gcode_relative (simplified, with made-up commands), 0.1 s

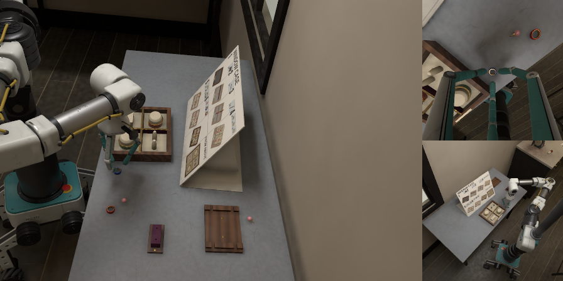R 252 -393 861, 0 0 -100, -100 6 0, 32, tips 0 -23 199, 20 11 199, -19 11 199. Base. Camera 124 -1174 1707, 36 64 -68, 92 -38 12

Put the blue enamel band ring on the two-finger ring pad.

G91 G1 X0.3 Y0.4 Z-6.2 A0.0 B0.0 C0.0 S32.5
